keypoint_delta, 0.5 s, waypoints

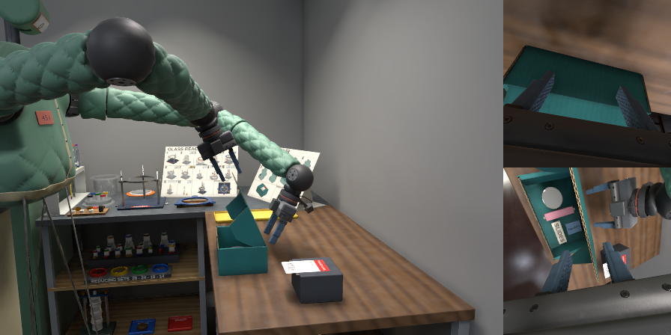R -69 211 1245, 40 91 5, 91 -41 11, 45. L 53 422 1281, -46 88 -6, 14 0 -99, 89. Base. Camera 503, 0 15 99, 100 2 0

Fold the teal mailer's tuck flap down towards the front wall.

R517526502497501500497502500 L491507495496500502501500503 B500500500
